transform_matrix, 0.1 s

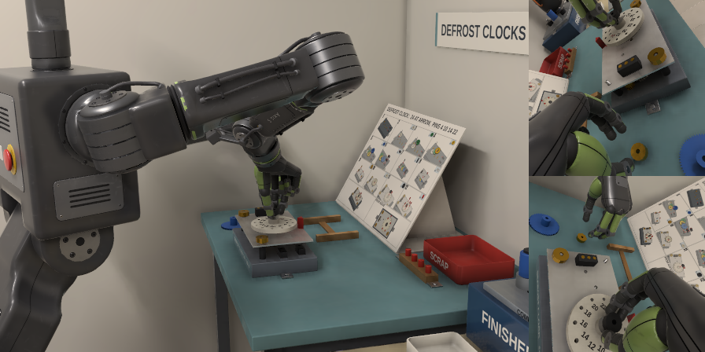R 457 2 111, 1 0 -100, 88 48 1, 17, tips 15 29 124, 24 61 126, 6 61 126, -10 41 58, -21 40 52. L 577 194 59, 1 -1 -100, 11 99 0, 31, tips 15 -24 124, 24 -70 125, 6 -70 125, -10 -40 66, -22 -39 60. Base. Camera -305 -1091 514, 54 80 -24, 82 -57 -3
right matrix: -0.479 0.878 0.009 0.457 0.878 0.479 0.001 0.002 -0.003 0.008 -1.000 0.111; gripper: 0.017; thumb: 0.015 0.029 0.124; index: 0.024 0.061 0.126; middle: 0.006 0.061 0.126; ring: -0.010 0.041 0.058; little: -0.021 0.040 0.052
left matrix: -0.994 0.105 0.005 0.577 0.105 0.994 -0.005 0.194 -0.006 -0.005 -1.000 0.059; gripper: 0.031; thumb: 0.015 -0.024 0.124; index: 0.024 -0.070 0.125; middle: 0.006 -0.070 0.125; ring: -0.010 -0.040 0.066; little: -0.022 -0.039 0.060
base: 0.000 0.000 0.000

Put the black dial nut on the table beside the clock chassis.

right matrix: -0.529 0.849 0.009 0.458 0.849 0.529 0.001 0.002 -0.004 0.008 -1.000 0.117; gripper: 0.002; thumb: 0.017 0.046 0.119; index: 0.022 0.052 0.123; middle: 0.006 0.052 0.122
left matrix: -0.994 0.105 0.005 0.577 0.105 0.994 -0.005 0.194 -0.005 -0.004 -1.000 0.059; gripper: 0.030; index: 0.024 -0.071 0.125; little: -0.021 -0.040 0.059
